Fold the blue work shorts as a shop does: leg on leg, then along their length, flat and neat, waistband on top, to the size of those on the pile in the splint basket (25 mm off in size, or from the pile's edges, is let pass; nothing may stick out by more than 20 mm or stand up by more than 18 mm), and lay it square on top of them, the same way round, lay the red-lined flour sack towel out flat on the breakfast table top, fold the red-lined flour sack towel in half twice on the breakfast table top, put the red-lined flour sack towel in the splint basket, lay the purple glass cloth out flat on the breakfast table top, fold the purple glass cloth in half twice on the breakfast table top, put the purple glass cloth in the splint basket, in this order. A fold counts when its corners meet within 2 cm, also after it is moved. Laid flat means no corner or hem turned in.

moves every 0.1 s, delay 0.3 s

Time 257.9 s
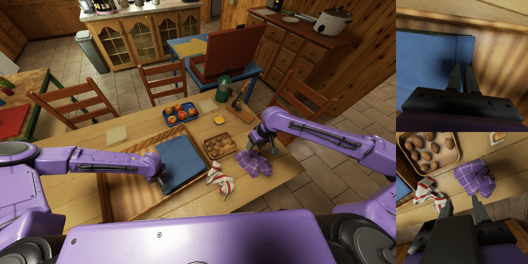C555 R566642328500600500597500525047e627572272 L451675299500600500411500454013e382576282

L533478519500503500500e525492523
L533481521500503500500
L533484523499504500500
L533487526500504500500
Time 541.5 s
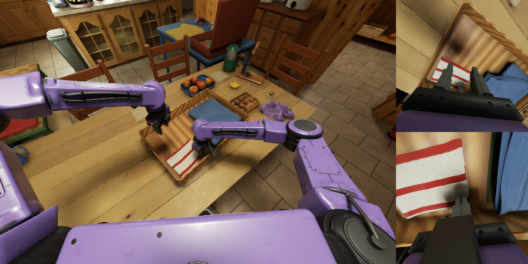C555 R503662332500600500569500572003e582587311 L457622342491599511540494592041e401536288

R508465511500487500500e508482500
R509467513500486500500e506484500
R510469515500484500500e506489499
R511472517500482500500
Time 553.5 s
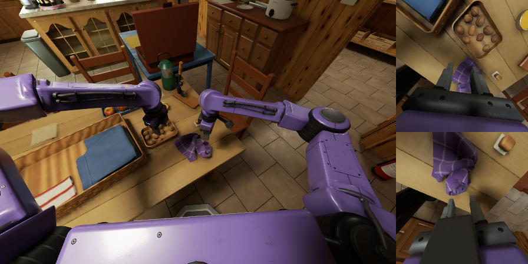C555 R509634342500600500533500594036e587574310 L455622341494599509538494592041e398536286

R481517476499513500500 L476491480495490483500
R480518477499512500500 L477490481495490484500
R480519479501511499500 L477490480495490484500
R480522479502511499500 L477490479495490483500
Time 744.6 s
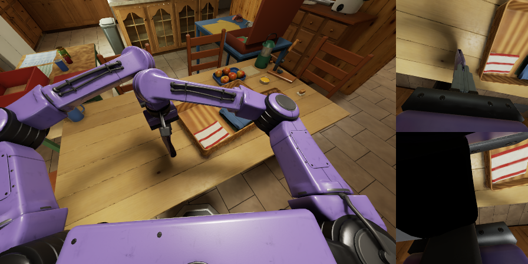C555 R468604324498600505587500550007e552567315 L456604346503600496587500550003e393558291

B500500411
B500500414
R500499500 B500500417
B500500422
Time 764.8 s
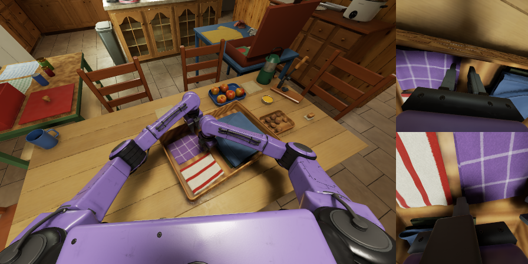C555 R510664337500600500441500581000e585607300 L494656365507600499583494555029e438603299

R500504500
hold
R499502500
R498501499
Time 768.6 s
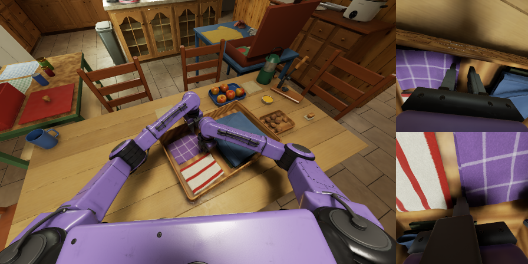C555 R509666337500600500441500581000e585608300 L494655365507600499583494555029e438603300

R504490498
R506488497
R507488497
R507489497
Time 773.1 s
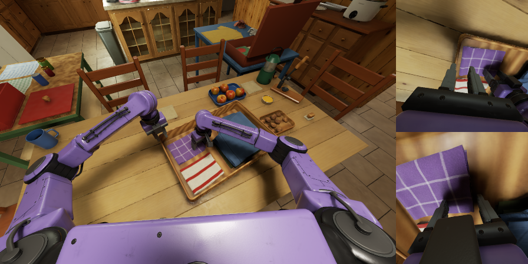C555 R500665344491599494583511555070e577604305 L455632336508600499583494555029e389597283

R498501498498500502500
R497501498498500503500
R496501498
R496500498
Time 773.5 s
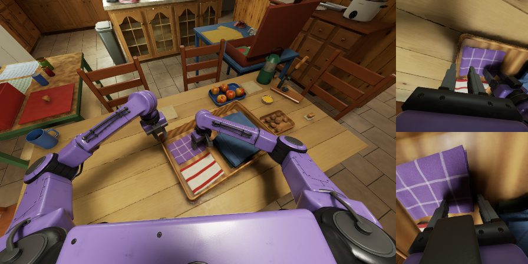C555 R500665343491599494583511555070e578604305 L455632336507600499583494555029e390597283

R496500497
R497500498
R497499498e499502499
R498498499e499503499
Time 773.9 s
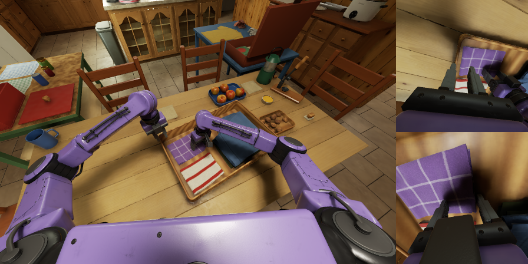C555 R499666343489599492583514555070e577604305 L455632336507600499583494555029e390597283

R499496499
R499495499
R499494499
R498494499
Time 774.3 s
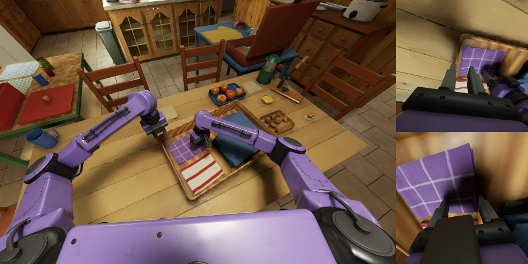C555 R498665342488599493583514555070e577605305 L455632336507600499583494555029e390597283

R498493499
R498493498
R498493498
R497494498
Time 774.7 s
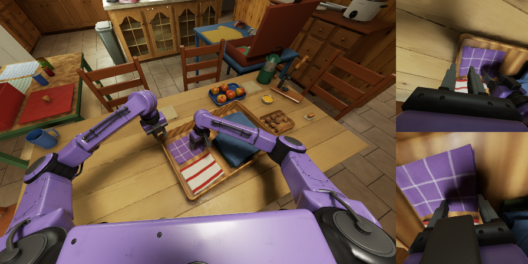C555 R497663342489599493583514555070e577604305 L455631336507600499583494555029e390597283

R497494498
R496494497
R496495497
R496495497
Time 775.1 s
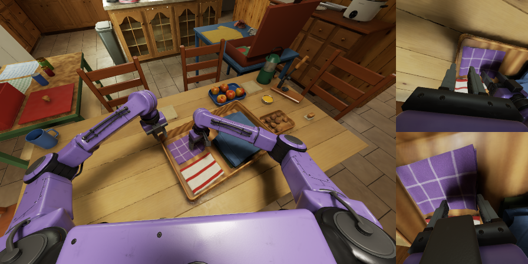C555 R496661341489599492583514554070e577603306 L455631336507600499583494555029e389597283

R496496497
hold
hold
hold
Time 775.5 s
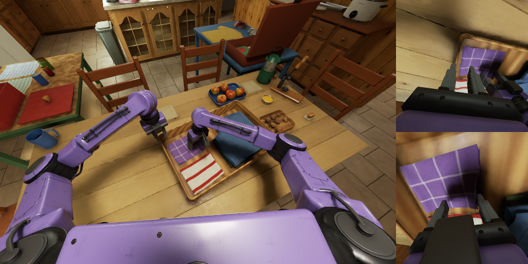C555 R495659340489599493583514555070e576602307 L455631336507600499583494555029e390597283

R500500500500500500516
R501500500
R502500500500499500500
R505501498501497499500e503503497
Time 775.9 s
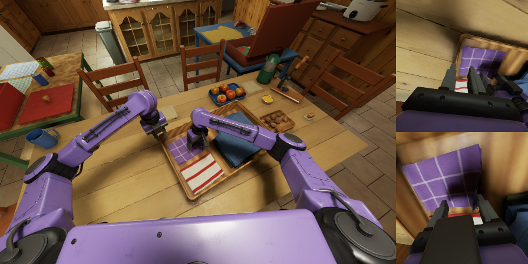C555 R494658340489599493583514555070e576602307 L455631336507600499583494555029e390597283

R507503497501496499500
R509506498501497499500
R511508501501498499500
R510511502
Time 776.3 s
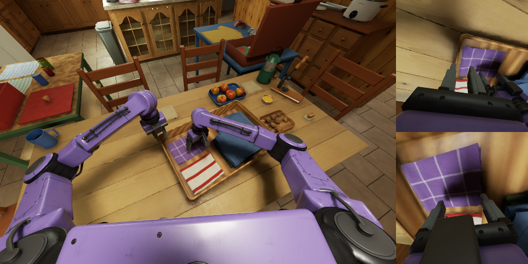C555 R495659339489599493582513556086e576602307 L455632336507600499583494555029e390597283

R508512501501500499500
R505512500
R502511499
R500508499500500499500
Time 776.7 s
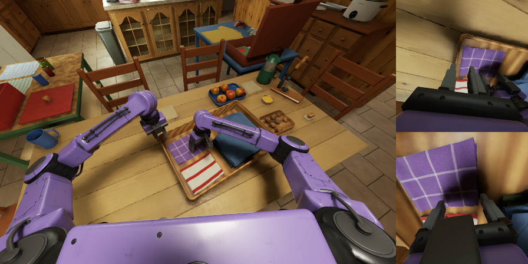C555 R498661340490599494580512558086e578603305 L455632336507600499583494555029e390597283

R498506498e497505498
R497503498
R497502498
R496501497
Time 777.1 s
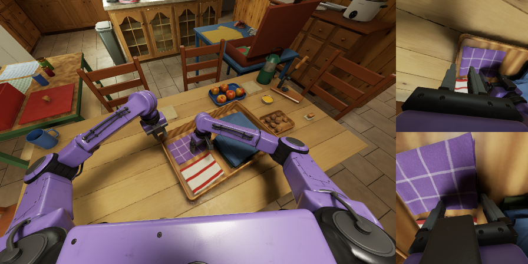C555 R499665339491599494581511558086e579604304 L455632336507600499583494555029e389597283

R496501497
R495501496
R495500497
R496500497
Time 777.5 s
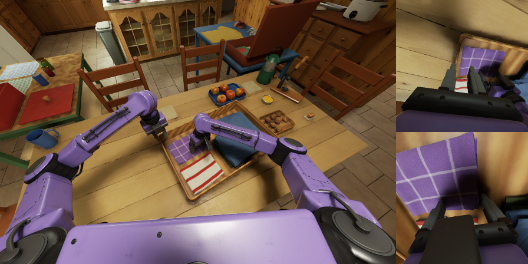C555 R499666339492600494581510558086e578605304 L455632336507600499583494555029e389597283

R497499498
R498498499
R499496499
R499495499
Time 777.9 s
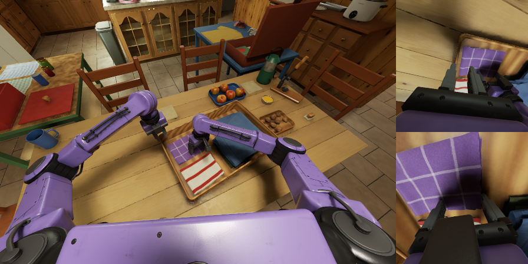C555 R497666338492600494581510558086e577605305 L455632336507600499583494555029e389597283

R499494499
R499494499
R498493499
R498494499
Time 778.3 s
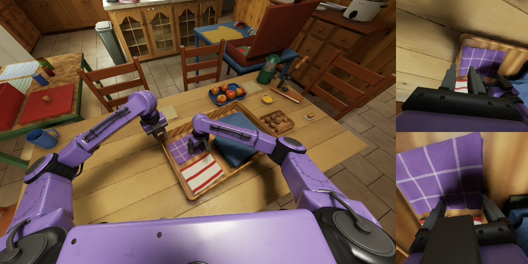C555 R497665338492599494581510558086e577605305 L455632336507600499583494555029e390597283

R497494498
R497495498
R497496497
R496497497e498503499
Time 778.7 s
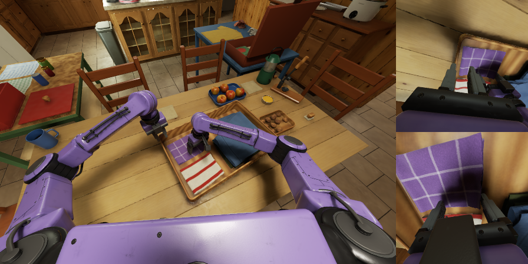C555 R496662337492599494581510558086e577604305 L455632336507600499583494555029e390597283

R496498497
R495500497
R496501497
hold
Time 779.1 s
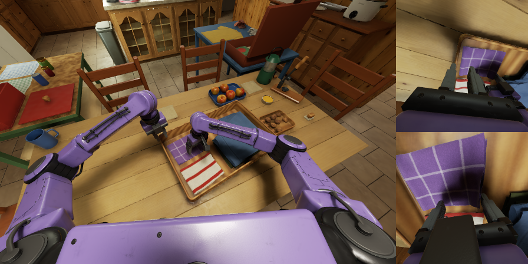C555 R495661336492599494581510558086e577603306 L455632336507600499583494555029e390597283

hold
hold
R500498500498500503500
R500496500497500505500
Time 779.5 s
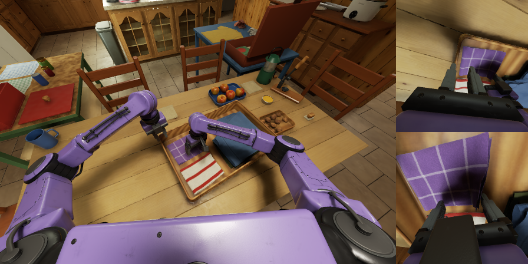C555 R494661335492599494581510558086e576604306 L455632336507600499583494555029e390597283

R500494499495500508500
R500493499494500509500
R500493499493500509500
R499494500493500509500
R499495500494500508500
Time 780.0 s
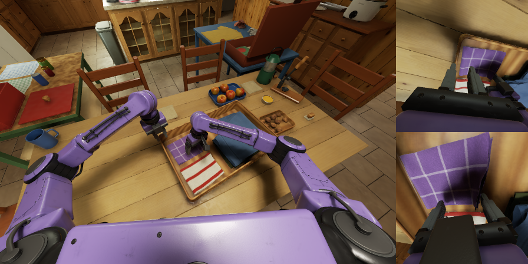C555 R494660335487599491580516558086e577604305 L455632336507600499583494555029e390597283

R499496500495500508500
R499497499
hold
hold
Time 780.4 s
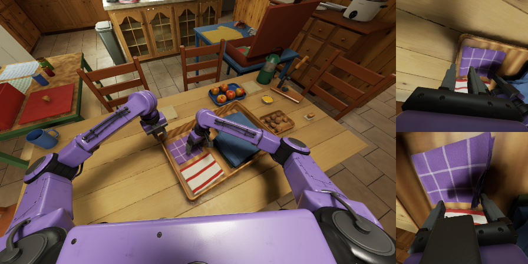C555 R494658335476596483578529556086e580605304 L455632336507600499583494555029e390597283

hold
R500502500500500499500e498504498
R500504500501500498500
R499506500502500496500
R499507500504500495500
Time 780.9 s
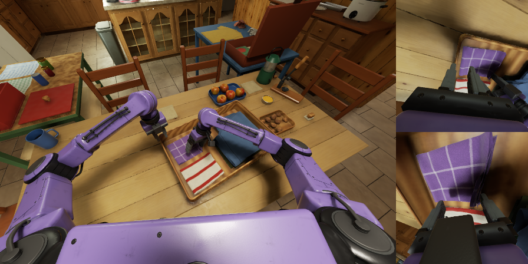C555 R493657335472594480576534555086e581605303 L455632336507600499583494555029e390597283

R498508502505500494500
R499509502505500493500
R499509504505500493500
R500509503505500493500
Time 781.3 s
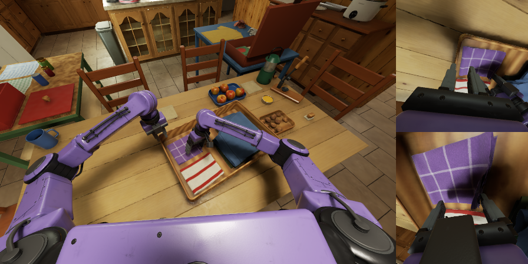C555 R493659335477596483578529556086e579606303 L455632336507600499583494555029e390597283

R500507503504500495500
R501506500503500496500
R501503498502500497500
R502502494502500497500
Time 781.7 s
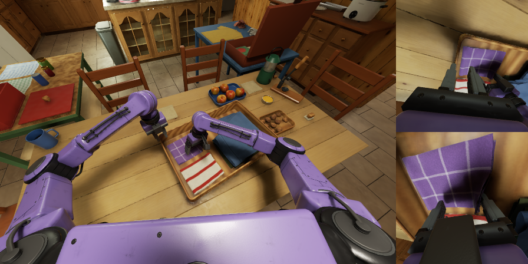C555 R493663336485598489580519557086e577605305 L455632336507600499583494555029e390597283

R502501493502500497500
R503500491502500497500e503502498
R503499492502500497500
R503499491502500497500
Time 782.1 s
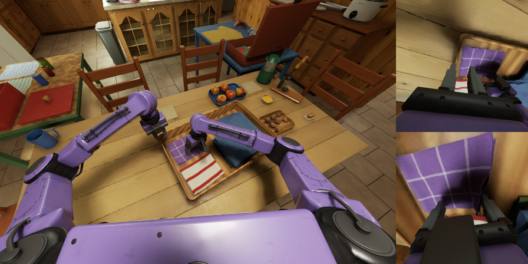C555 R493664335489599492580514558086e576605305 L455632336507600499583494555029e390597283

R503500491502500497500
R503499491502500497500
R502499492502500497500
R501499493
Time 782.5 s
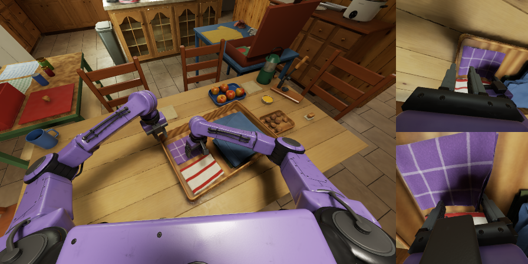C555 R494664332492600495581510558086e576605305 L455632336507600499583494555029e390597283

R500499494
R500499495500500499500
hold
hold
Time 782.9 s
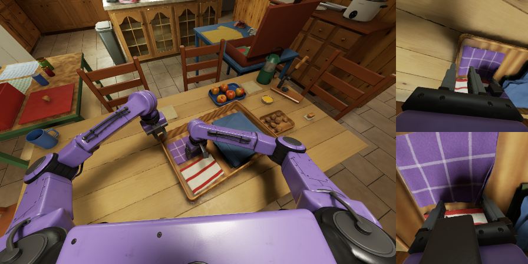C555 R495663330495600497581506558086e577604305 L455632336507600499583494555029e390597283

hold
R502499501500500501500
R503498502499500502500
R505498503498500503500
R506498503497500504500
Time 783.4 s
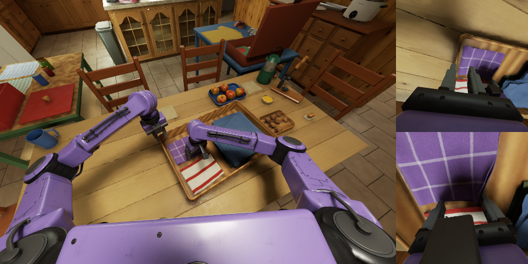C555 R495663329496600497581505558086e577604305 L455632336507600499583494555029e390597283

R507498504496500505500
R507497505496500507500e512504493
R507498505495500508500e512506492
R507499505494500509500
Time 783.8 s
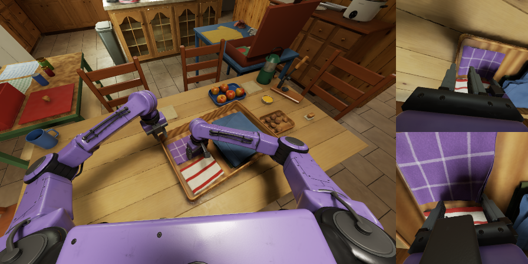C555 R496663330493600495581509558086e579604305 L455632336507600499583494555029e390597283

R506500504493500509500
R505500504493500509500
R503501502494500508500
R503501502495500507500
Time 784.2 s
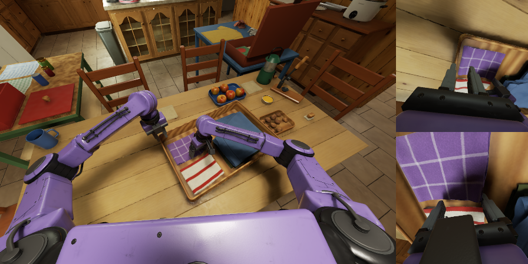C555 R499662331484598489580519557086e584606302 L455632336507600499583494555029e390597283

R501501501497500505500
hold
hold
hold
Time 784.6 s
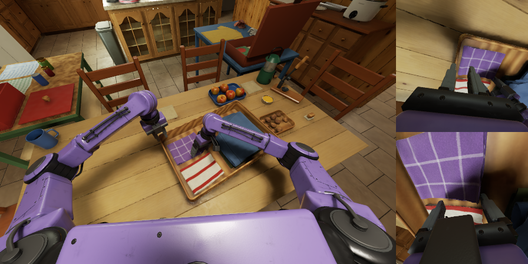C555 R500662332474595481577532556086e587607300 L455632336507600499583494555029e390597283

R501500500502500497500
R501499500504500493500
R500499500507500490500
R499498500508500489500e491496507
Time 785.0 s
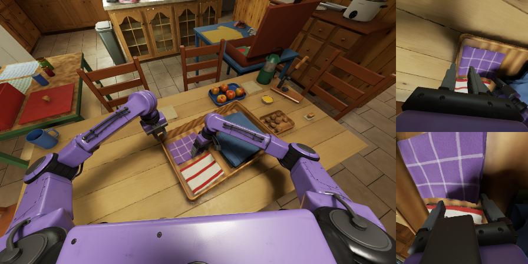C555 R500662332472594480576534555086e587607300 L455632336507600499583494555029e390597283

R499499499508500489500
R499499499507500490500
R497499498505500493500
R495498497503500496500
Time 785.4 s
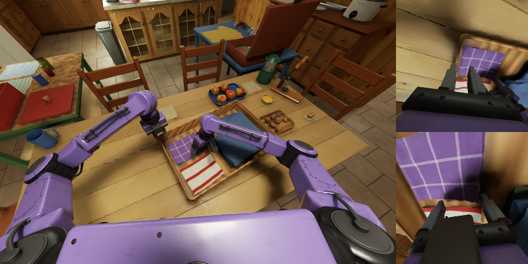C555 R500662333483598488579521557086e585605302 L455632336507600499583494555029e390597283

R495498497
R495497497
R495498497
R495500497
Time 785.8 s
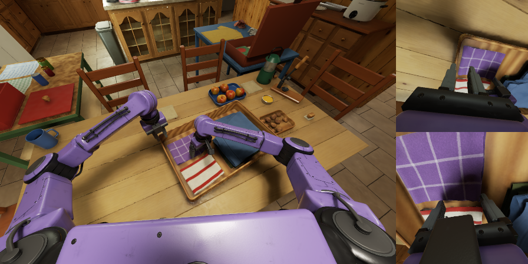C555 R499662332491599494581511558086e582604304 L455632336507600499583494555029e390597283

R496501498
R498503499
R499503499
R500503499
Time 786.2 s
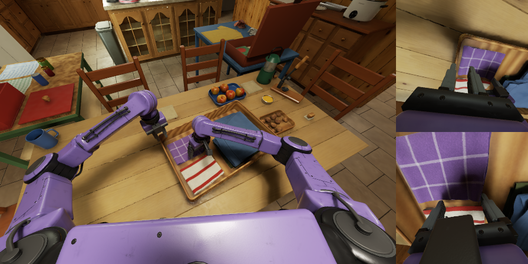C555 R497661331491599494581511558086e581603304 L455632336507600499583494555029e390597283

hold
hold
R500500500
hold
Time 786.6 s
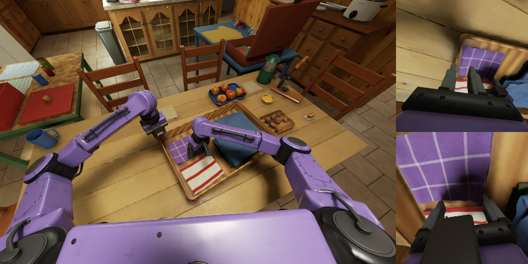C555 R497662330491599494581511558086e580604304 L455632336507600499583494555029e390597283

hold
R498500502500507500500e498502499
R497500505500515500500
R496500507500521500500
R496500507500523500500e497500501
R496500508500523500500e496501501
R496501507500522500500
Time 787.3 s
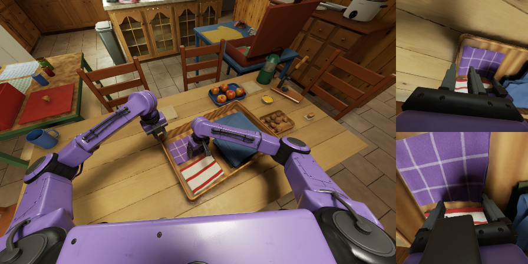C555 R496662331491599494584511552086e580604304 L455632336507600499583494555029e389597283

R497501506500515500500
R498501502
R499502500
R499502499
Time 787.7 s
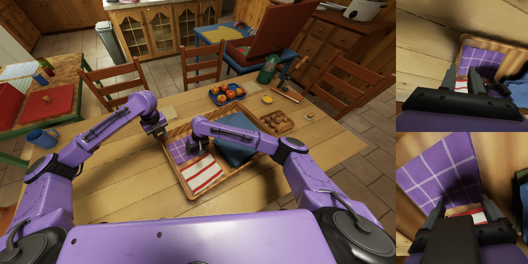C555 R495662334490599497596511527086e579604305 L455632336507600499583494555029e390597283

R498502500
R497502500
R497502500
R497501499
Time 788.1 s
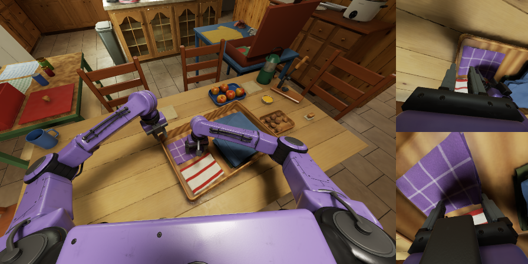C555 R494663334490599497597511521086e578604305 L455632336507600499583494555029e390597283

R497501500
R497502500
R497503500
R497503499
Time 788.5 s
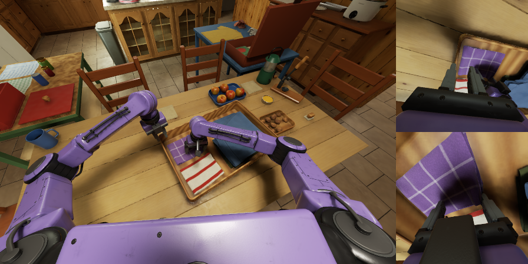C555 R494664334490599497597511521086e577604305 L455632336507600499583494555029e390597283

R498503499
R499503500
R499503500
R499503500
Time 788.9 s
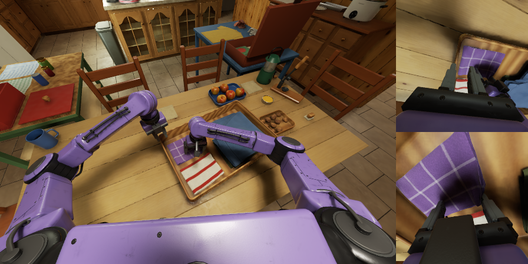C555 R492665334490599498597511521086e576605305 L455632336507600499583494555029e390597283

hold
R500503500500500500500
hold
hold
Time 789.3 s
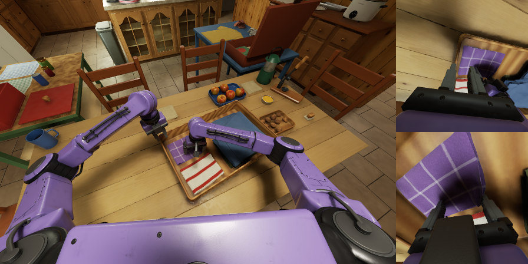C555 R492665334490599498597510521086e576605305 L455632336507600499583494555029e389597283

R501502500
R502502500
R503502500
R504502500
R505502500e504504496
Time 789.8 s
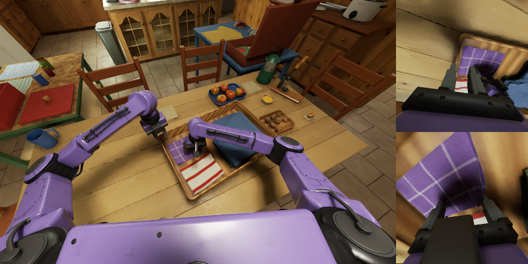C555 R492665335491600498597510521086e575605305 L455632336507600499583494555029e390597283

R505502500
R504502500
R503502500
R502501500
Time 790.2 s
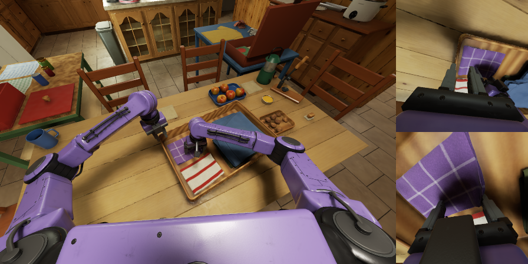C555 R493665334490599498597510521086e577605305 L455632336507600499583494555029e390597283

R502500500
R501497500
R500495500
R500494500
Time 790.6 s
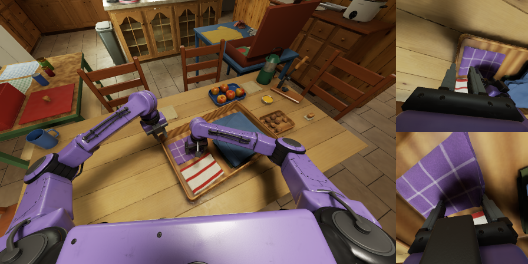C555 R494666335490599498597510521086e577606304 L455632336507600499583494555029e390597283

R499493500
R499493500
R499493500
R499494499
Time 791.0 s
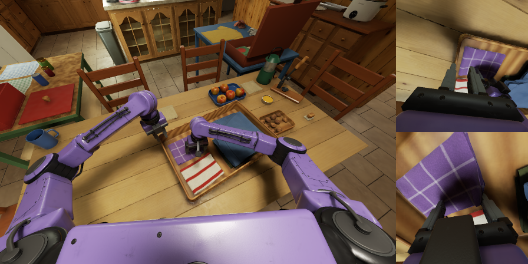C555 R494665334490599498597510521086e578605305 L455632336507600499583494555029e390597283

R498494499
R497495499
R497495500
R498497500
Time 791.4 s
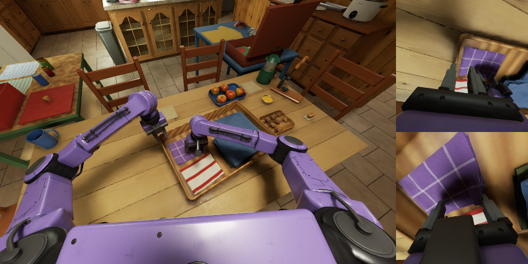C555 R494662334490599498597510521086e578603305 L455632336507600499583494555029e390597283

hold
hold
hold
hold
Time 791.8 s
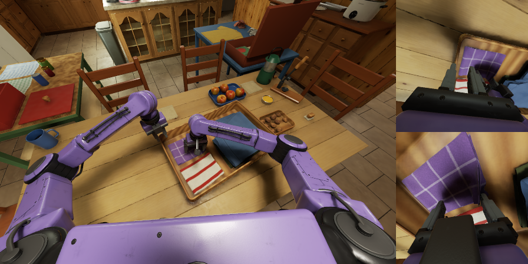C555 R493660334490599498597510521086e577603306 L455632336507600499583494555029e390597283

R500498500
R501497500
R502496500
R504497500
R504497500e504502498
R505498500
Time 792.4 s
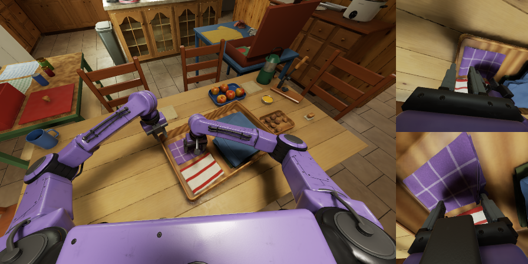C555 R493660334490599498597510521086e577602306 L455632336507600499583494555029e390597283

R506499500500498500500
R508500500500496500500
R509500499500493500500
R509500498500490500500
